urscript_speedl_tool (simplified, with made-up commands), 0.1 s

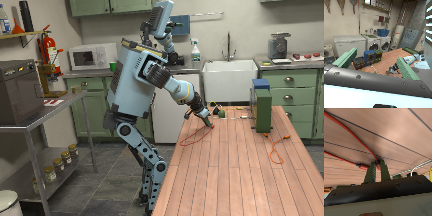R 222 666 1615, 44 87 23, -47 0 88, 14. L 90 116 2083, 66 7 -75, -75 9 -65, 110. Base. Camera 682, -3 32 95, 100 8 0

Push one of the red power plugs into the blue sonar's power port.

right: speedl(in_tool([-0.058, -0.002, -0.139, 0.05, 0.00, 0.12]), a=5)
right: rq_move(255)
left: speedl(in_tool([0.000, 0.000, 0.000, 0.00, 0.00, 0.00]), a=5)
left: rq_move(0)
set_base([0.000, 0.000, 0.00])
